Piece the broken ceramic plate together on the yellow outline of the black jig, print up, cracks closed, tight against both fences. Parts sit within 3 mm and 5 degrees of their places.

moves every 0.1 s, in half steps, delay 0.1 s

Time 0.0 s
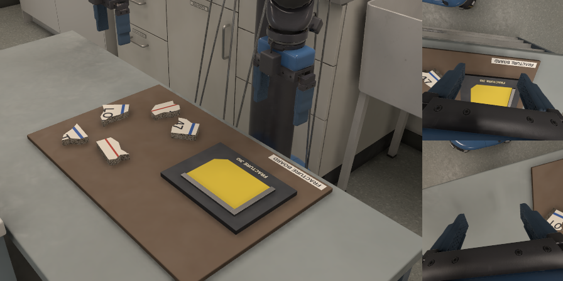C534 R444623537500600500561500421094e472586609 L534623453500600500561500421094e546588528

hold
B500502494
B500508480
L500500500 B501516463
B501522449
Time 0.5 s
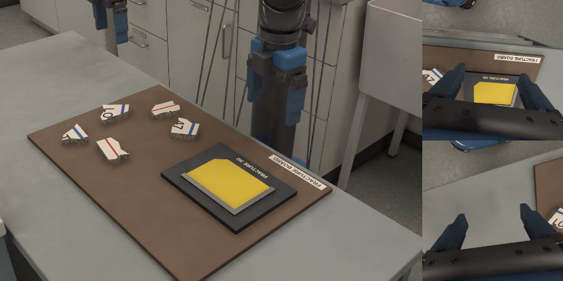C534 R442623540500600500556500417094e474586610 L526623451500600500556500417094e543588525

B501524442
B501524442
B502521450
B501515463
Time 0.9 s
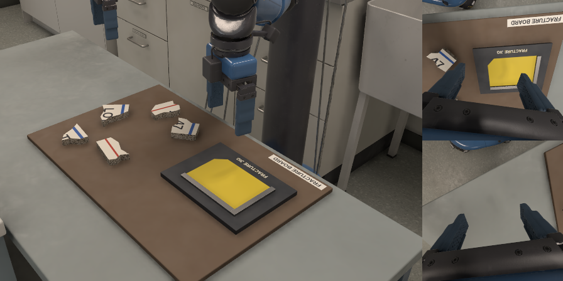C534 R437623547500600500542500409094e481586611 L506623445500600500541500409094e534588516

B500507481
hold
hold
hold
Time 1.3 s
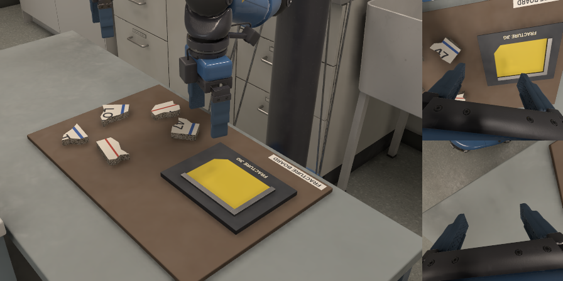C534 R436623549500600500539500408094e482586612 L501623445500600500538500408094e532588514

hold
hold
L488504496500508500469
L473506499500516500500
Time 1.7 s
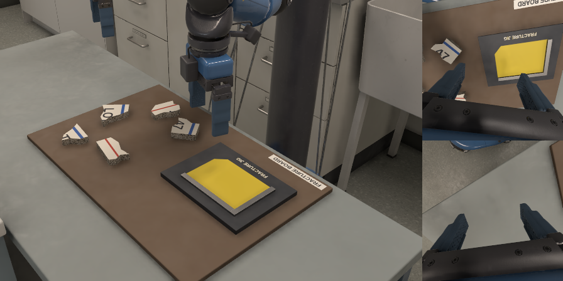C534 R436623549500600500539500408094e482586612 L499624445500600500535500406093e532588514

L450512501500530500500
L426516502500544500500
L411520505500550500500
L404522508500554500500
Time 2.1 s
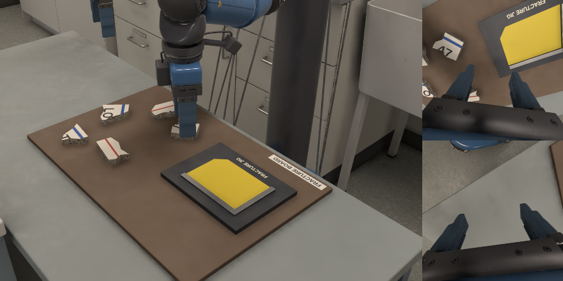C534 R436623550500600500539500408094e482586612 L485627445500600500507500400063e526586511

L401524515500558500500
L400522520501558502500
L399522526501556502500
L398522531499556503500
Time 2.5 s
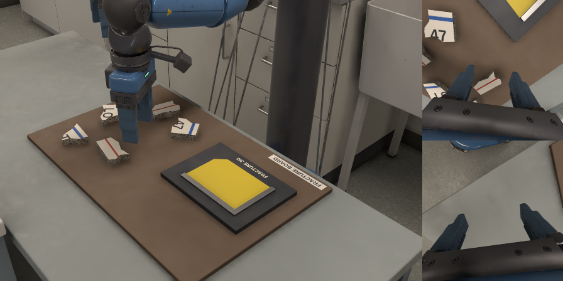C534 R436623549500600500539500408094e482586612 L463632449501600501465501406063e516582508

L398522539498556501500
L401522544498556501500
L411520544501552502500
L422516542501544502500
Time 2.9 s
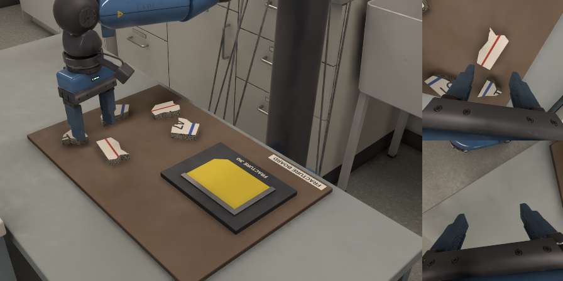C534 R436623549500600500539500408094e482586612 L442637458501600500429501429063e504577508

L442512532501532502500
L463508523500522500500
L482502512498512501500
hold
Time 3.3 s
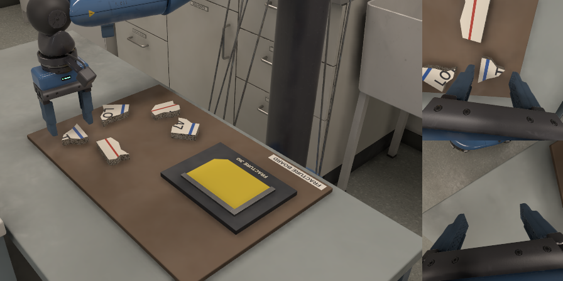C534 R436623549500600500539500408094e482586612 L432639464501600500418501443063e498574508

hold
L502500499
hold
L500506500
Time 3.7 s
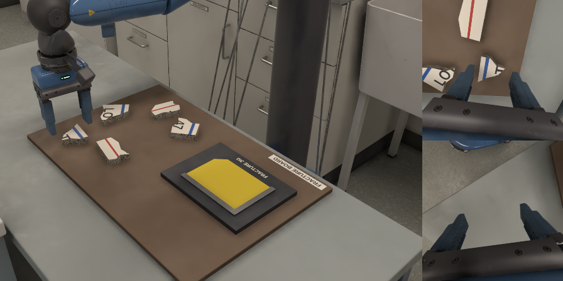C534 R436623549500600500539500408094e482586612 L432639463500600500417500443063e498574508

L499516503
L499524503
L501526502
L501522502
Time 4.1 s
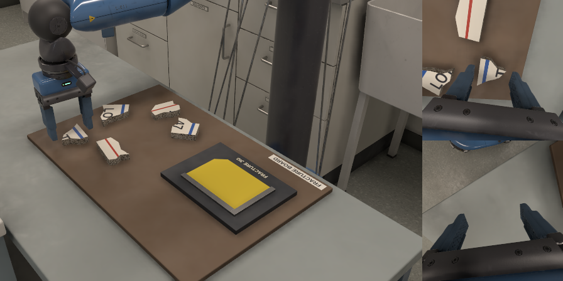C534 R436623549500600500539500408094e482586612 L432644464500600500418500443063e498573508

L500514500
L500506500
L500502500
hold
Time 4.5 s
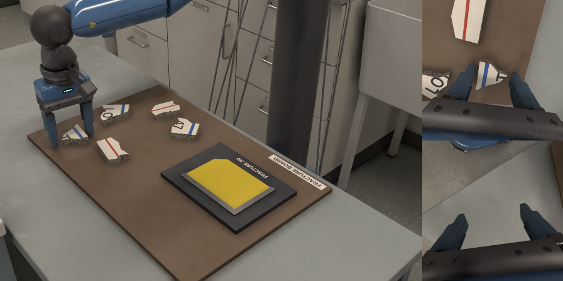C534 R436623549500600500539500408094e482586612 L432646464500600500418500443063e497573508

hold
hold
hold
L500500500500500500472
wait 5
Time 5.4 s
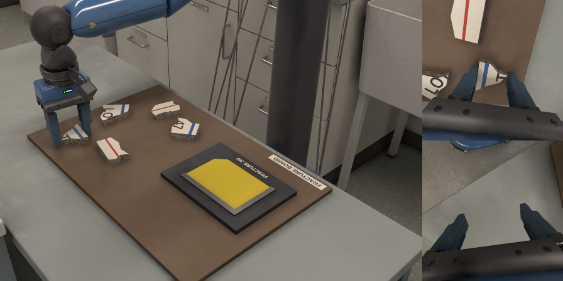C534 R436623549500600500539500408094e482586612 L432646464500600500418500443047e497573508

hold
hold
L500490500
L500472500
L506460498500494500500
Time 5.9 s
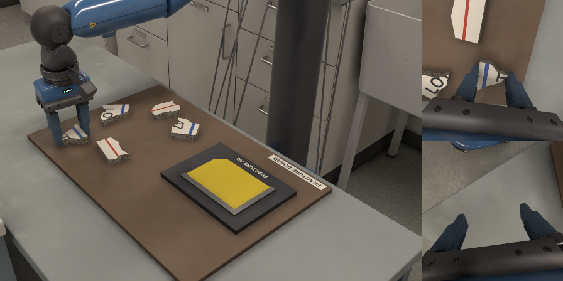C534 R436623549500600500539500408094e482586612 L432645464500600500418500443047e498574508

L517454493502480499500
L535464483502458499500
L554484473500434500500
L570498464500414500500
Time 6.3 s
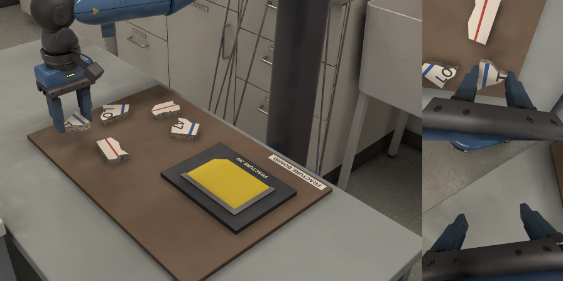C534 R436623550500600500539500408094e482586612 L438637461500600500433500426047e503577508

L578500458500402500500
L583500458500398500500
L583500458500396500500
L581500459501396497500
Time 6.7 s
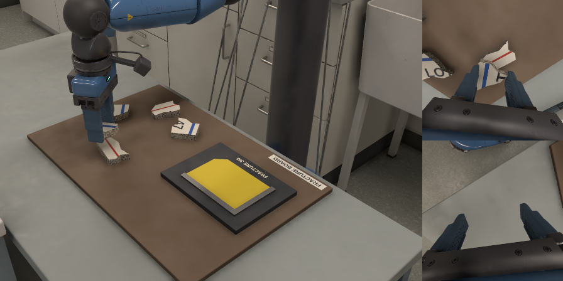C534 R436623549500600500539500408094e482586612 L455637452499600500501500400047e513581508

L581500459501396497500
L581498459500396500500
L583498458500396500500
L583500458499396498500
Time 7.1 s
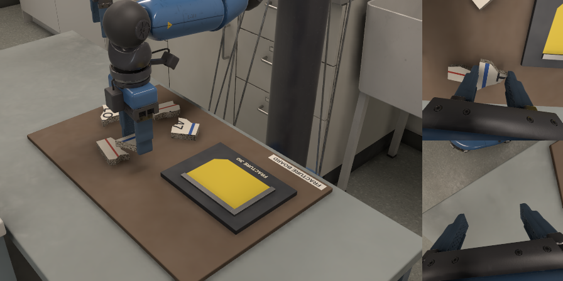C534 R436623549500600500539500408094e482586612 L473637443499600501572501430047e521583507

L583500458499396498500
L581500459500396500500
L581498459500396500500
L577498460499402498500
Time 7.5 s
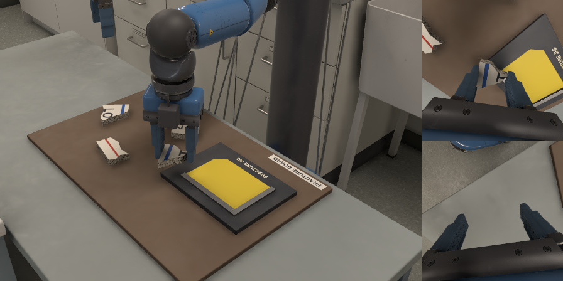C534 R436623549500600500539500408094e482586612 L491637434499600500600501502047e527584505

L570498461499412498500
L557502470500428500500
L541508482500448500500
L522508490500470500500
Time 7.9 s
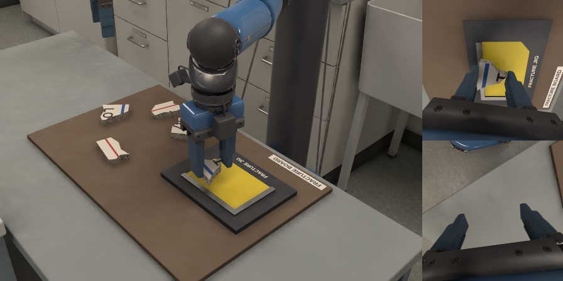C534 R436623549500600500539500408094e482586612 L505638426500600500580500559047e531583502

L508502497500488500500
L502500499
hold
hold
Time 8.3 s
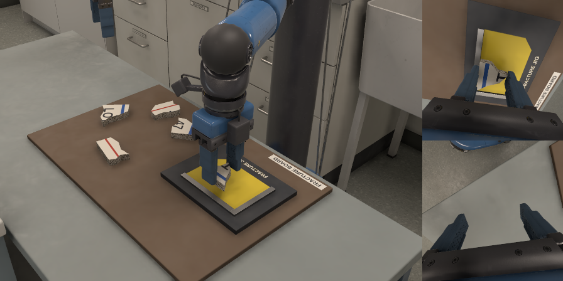C534 R436623549500600500539500408094e482586612 L507639425500600500574500567047e531583501

L497504502499502498500
L496510505
L498518504500502500500
L499522503
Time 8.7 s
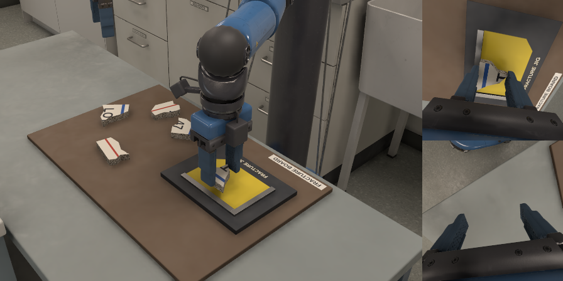C534 R436623549500600500539500408094e482586612 L506640426500600500575500566047e531583502

L500518500
L499512498
L499504496
L499500496
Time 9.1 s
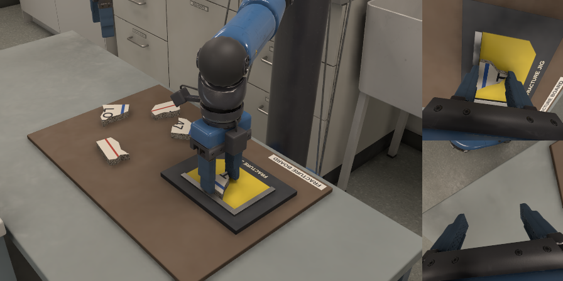C534 R436623549500600500539500408094e482586612 L506644425500600500575500566047e531583501

hold
L501500497
hold
hold
L499500498
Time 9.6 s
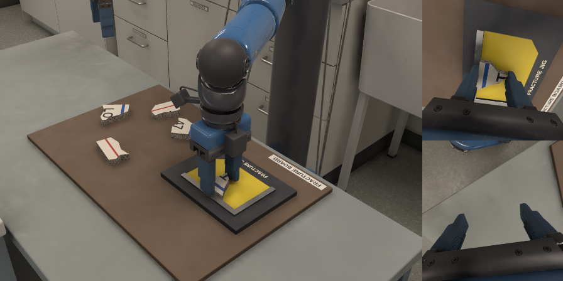C534 R436623550500600500539500408094e482586612 L506644425500600500575500566047e531583501

hold
L499500498500500500526
hold
hold
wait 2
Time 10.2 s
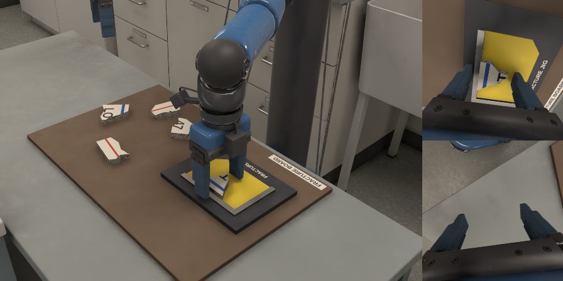C534 R436623549500600500539500408094e482586612 L506644424500600500575500566073e531582500

hold
L501496502
L500482500
L498468501
L489466512500504500500
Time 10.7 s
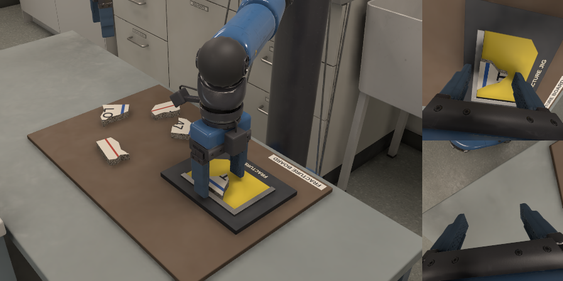C534 R436623549500600500539500408094e482586612 L506641424500600500575500566073e531583501

L478474527500508500500
L459486553500514500500
L440496575500520500500
L425500588500526500500
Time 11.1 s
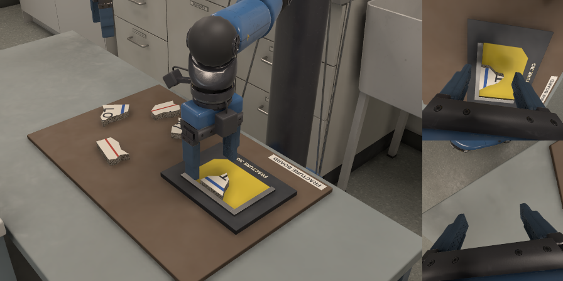C534 R436623549500600500539500408094e482586612 L499637433500600500580500559073e530586508

L419500594502528499500
L419500597503528501500
L420500596501528502500
L420500596501528502500
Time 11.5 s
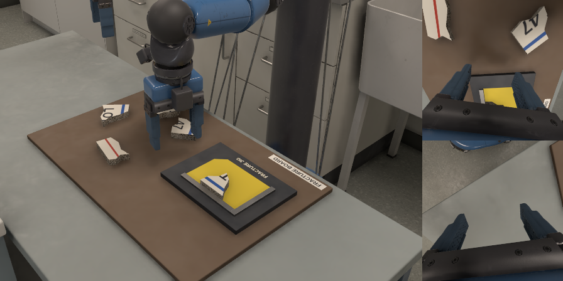C534 R436623550500600500539500408094e482586612 L482637454501600500591499541073e528588519

L420500596501528502500
L419500597500528500500
L419500597500528500500
L426500587501524502500
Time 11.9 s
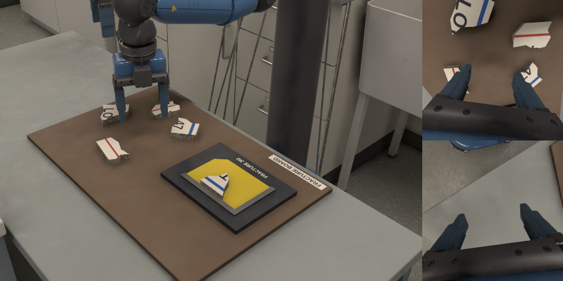C534 R436623549500600500539500408094e482586612 L464637475501600499598499521073e525589525

L436502576503522501500
L451508556503516501500
L467514537501510502500
L484510519
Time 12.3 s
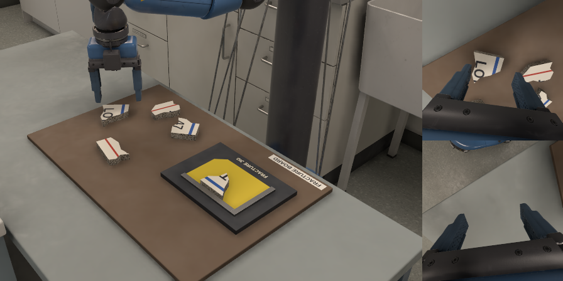C534 R436623550500600500539500408094e482586612 L451638490501600500600499507073e521589527

L496504505501502502500
hold
L500500500500500500500
L500500500
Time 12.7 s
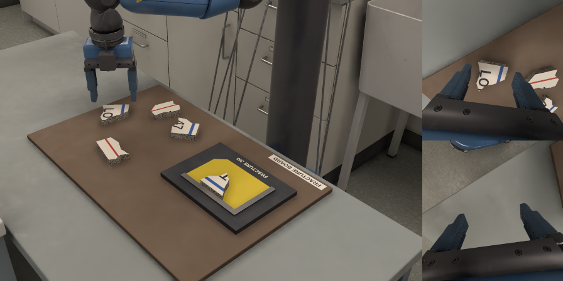C534 R436623549500600500539500408094e482586612 L450639491500600500600500505073e521588528

L500510500
L500522500
L501526502
L501526502
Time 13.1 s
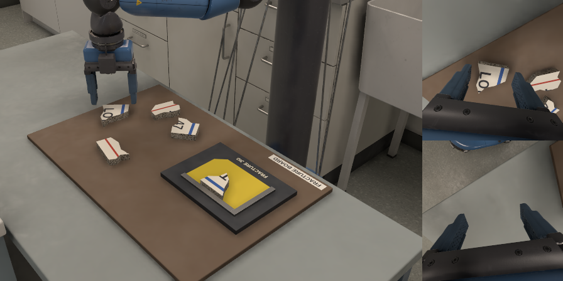C534 R436623549500600500539500408094e482586612 L450642491500600500600500505073e521589528

L500520500
L500510500
L500504500
hold
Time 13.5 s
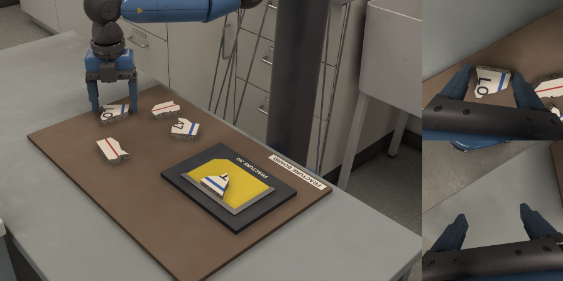C534 R436623549500600500539500408094e482586612 L450646491500600500600500505073e521589528

hold
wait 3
L501498502
hold
hold
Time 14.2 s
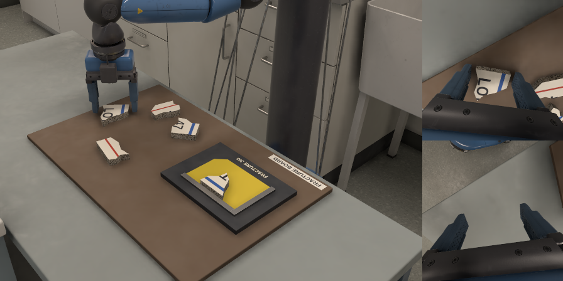C534 R436623549500600500539500408094e482586612 L450646491500600500600500505073e521589528

hold
L500500500500500500472
hold
hold
L500498500
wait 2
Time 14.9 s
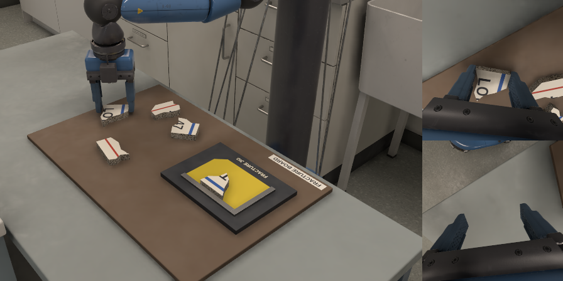C534 R436623549500600500539500408094e482586612 L450646491500600500600500505058e521589528

hold
hold
L500490500
L500472500
L505460494500508500500
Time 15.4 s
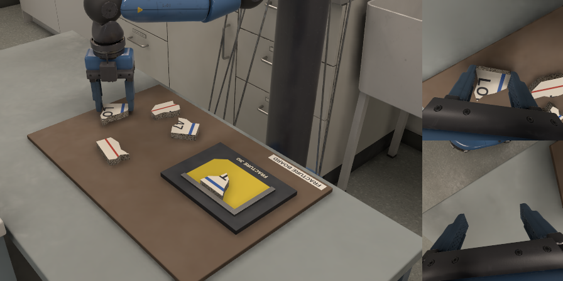C534 R436623549500600500539500408094e482586612 L450643491500600500600500505058e521589528

L515456483500518500500
L534464462500534500500
L556482440500558500500
L572496424500574500500
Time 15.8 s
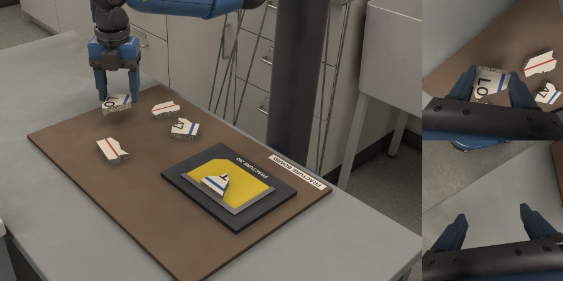C534 R436623550500600500539500408094e482586612 L457636483500600500598500478058e524589526

L578500415500580500500
L581500413499584498500
L581500413497586499500
L580500411497586499500
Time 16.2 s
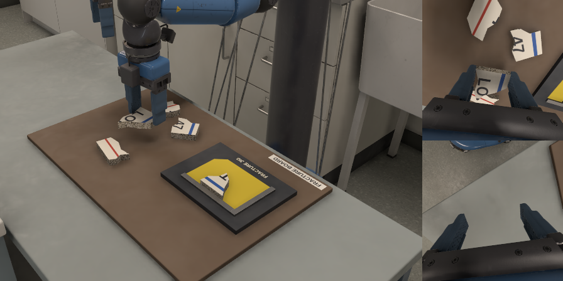C534 R436623549500600500539500408094e482586612 L475637464500600501566501425058e528589523

L581498410499588498500
L583498409499590498500
L584498406500590500500
L584498406500590500500
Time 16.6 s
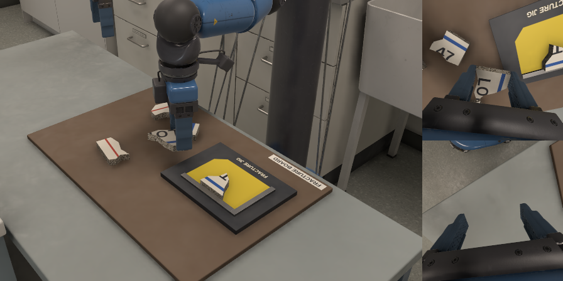C534 R436623549500600500539500408094e482586612 L493637445500600501505501400058e530588514

L584498406498590501500
L581498410497586499500
L574498417497580499500
L560500432499568498500
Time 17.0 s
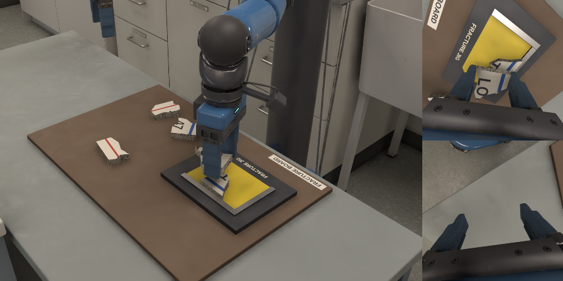C534 R436623549500600500539500408094e482586612 L512637423500600500439500421058e533583502

L544506451500548500500
L527508469500530500500
L511504485
L501498497497504499500
